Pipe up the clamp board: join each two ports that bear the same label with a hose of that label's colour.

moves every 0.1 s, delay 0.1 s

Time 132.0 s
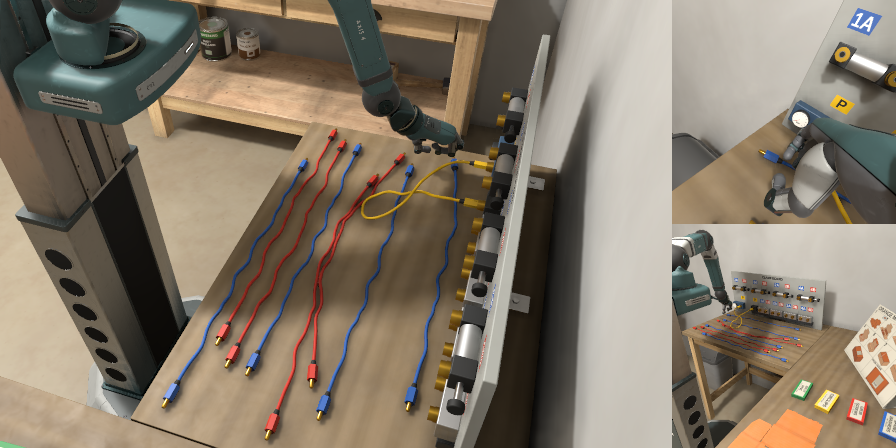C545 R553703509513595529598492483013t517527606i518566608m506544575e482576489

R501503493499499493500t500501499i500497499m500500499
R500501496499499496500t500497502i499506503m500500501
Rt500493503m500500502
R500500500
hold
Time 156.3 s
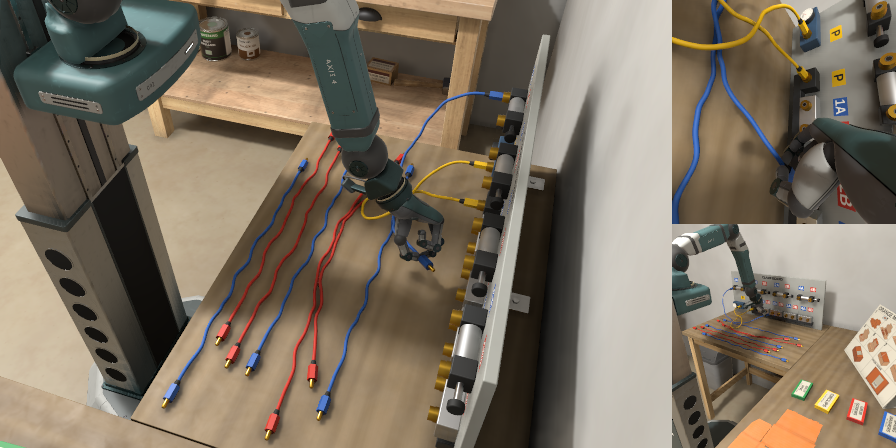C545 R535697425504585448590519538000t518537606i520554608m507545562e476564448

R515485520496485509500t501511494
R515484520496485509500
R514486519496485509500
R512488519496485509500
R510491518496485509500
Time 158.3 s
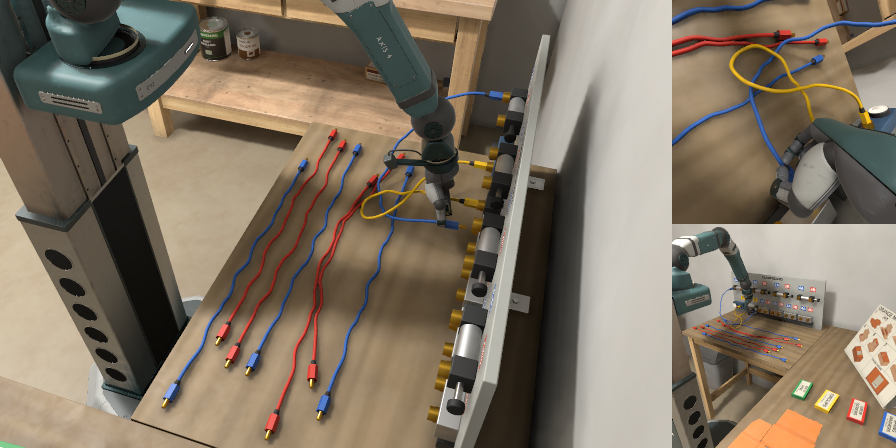C545 R548700448514577438523558578000t517537606i519554608m507545562e483573464

R507498498
R506498498
R505499498
R505499498
R505500498
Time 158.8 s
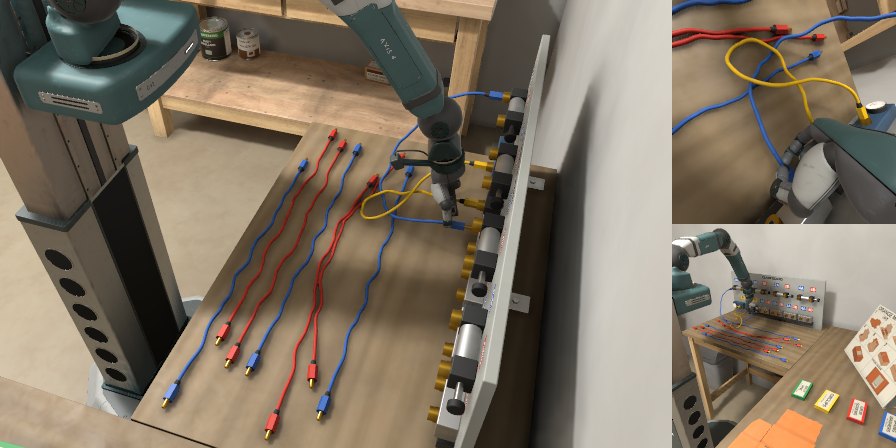C545 R551700447514577438523558578000t517537606i519554608m507545563e483574464

hold
Rt502513493i503487492
Rt502515491i503485490
Rt503517490i504483489
Rt503519488i504481487
Rt503521486i504480485
R503499500t503523484i505478483
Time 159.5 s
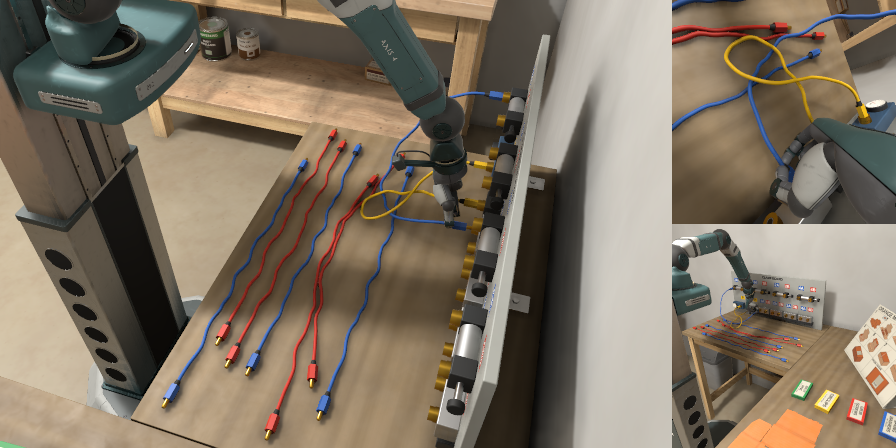C545 R551700447514577438523559578000t518537606i519554608m507545563e483575464

R506499500500498501500
R509498499499497502500
R512497498499496503500
R513498497499496503500
R514496496
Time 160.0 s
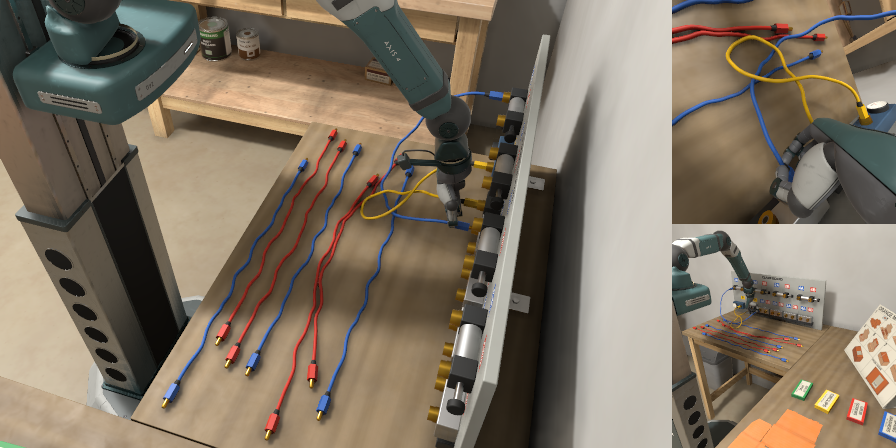C545 R553700447514577438518560578000t518537605i519554607m507545563e483578464

R515496495
R515497496
hold
hold
R508497498
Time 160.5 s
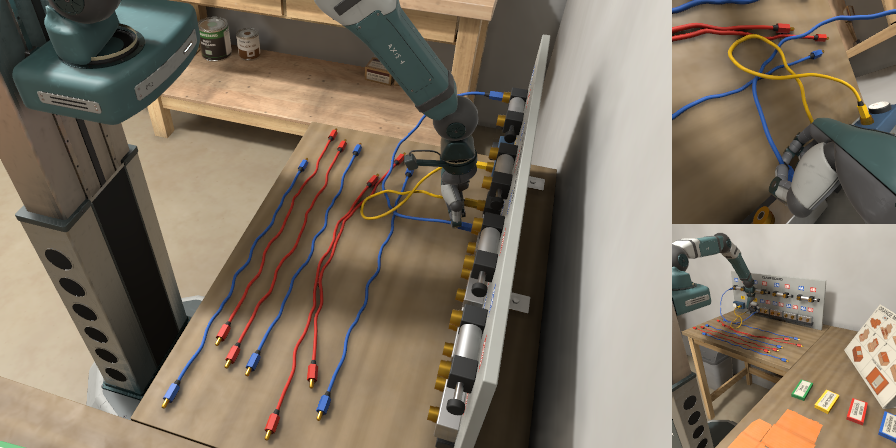C545 R554700446514577438516560578000t519538605i519554608m507545563e484580464

R505498499
R502499501
R499500501
R499500501
hold
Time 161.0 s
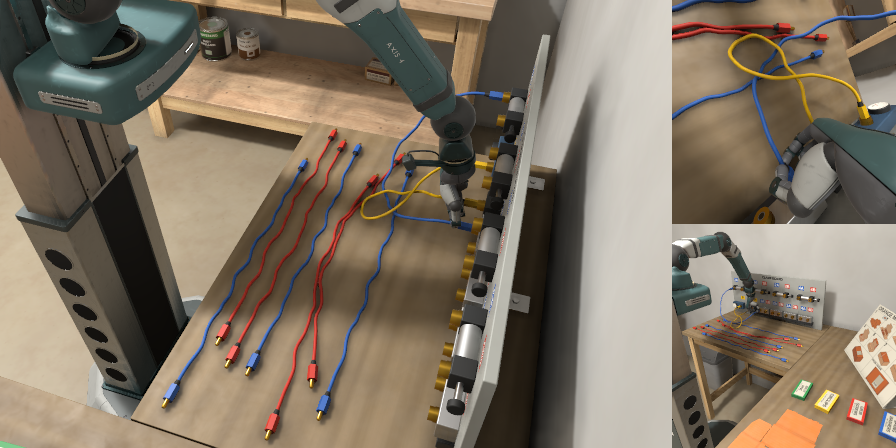C545 R554700447515577438516560578000t519538605i519554608m507545563e484578464

Rt502520488i504480486
Rt501517491i503483489m500501498
Rt501513493i503487492
Rt500512494i502488493m500500499
hold
R499500500t500507496i501493495m500499504
R498500501t500499500i500504498m499498508
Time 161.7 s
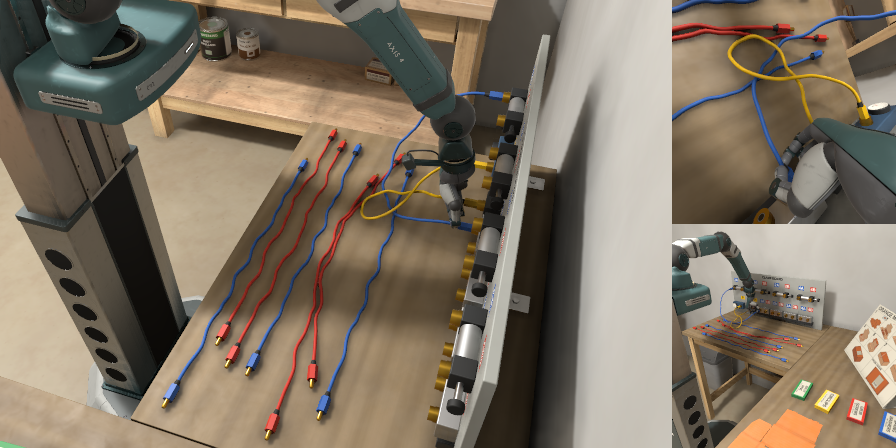C545 R554700447515577438516560578000t518537606i519554609m507545561e484578464

Rt499492501i499511499m499498511
R498499501t500491502i499511499
R495490502500500500500t500491502i499509500m500501504
R491480502500501500500t500497499i499503500m500500502
R486474496501506497500m500500502
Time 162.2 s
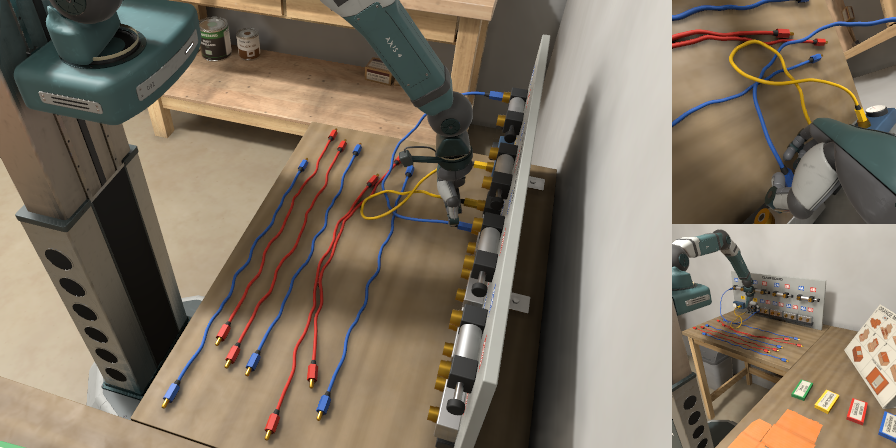C545 R552697448515577438516560578013t518527608i518566607m506544572e483576464

R483472487501511494500
R483474480502514493500
R483478476502516493500
R481484472502517493500
R479488468502517493500
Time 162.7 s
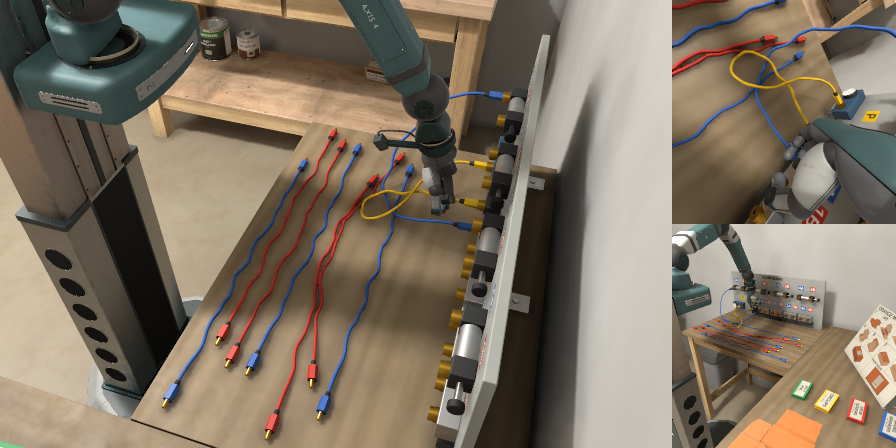C545 R543684439509577437541554573012t518528606i517566608m506543574e477558460

R478494464502517493500
R476498461502517493500
R475501460502518493500
R475501459502518493500
R475502459501517493500
